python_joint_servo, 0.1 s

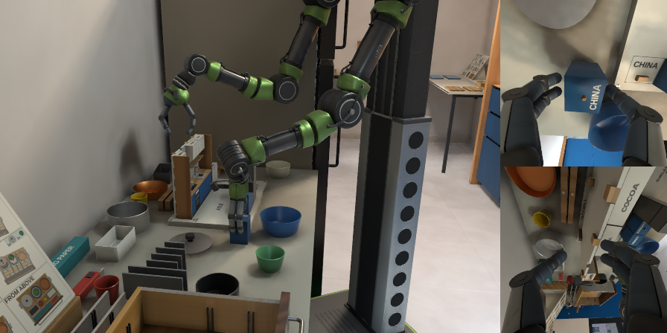R joints -1 18 96 3 -72 -158, 646 -168 273, 6 29 -95, -97 25 2, 49, tips 0 -34 145, 12 33 146, -12 33 147. L joints 1 21 57 34 -100 57, 545 170 61, 0 0 -100, -52 -86 0, 65, tips 0 42 145, 12 -40 146, -12 -41 147. Torso joints 838. Base. Camera 932 1297 640, -33 -89 -32, -94 35 0
right.servo_j([-0.010, 0.317, 1.672, 0.060, -1.255, -2.761])
right.gripper.move(0.049)
right.move_thumb(0.000, -0.034, 0.145)
right.move_index(0.012, 0.033, 0.146)
right.move_middle(-0.012, 0.033, 0.147)
left.servo_j([0.019, 0.372, 0.988, 0.585, -1.745, 0.996])
left.gripper.move(0.065)
left.move_thumb(0.000, 0.042, 0.145)
left.move_index(0.012, -0.040, 0.146)
left.move_middle(-0.012, -0.041, 0.147)
torso.move(0.838)
base.move(0.000, 0.000, 0.000)

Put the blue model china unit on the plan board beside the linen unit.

right.gripper.move(0.050)
right.move_thumb(0.000, -0.033, 0.145)
left.gripper.move(0.056)
left.move_thumb(0.000, 0.037, 0.145)
left.move_index(0.012, -0.035, 0.146)
left.move_middle(-0.012, -0.036, 0.147)
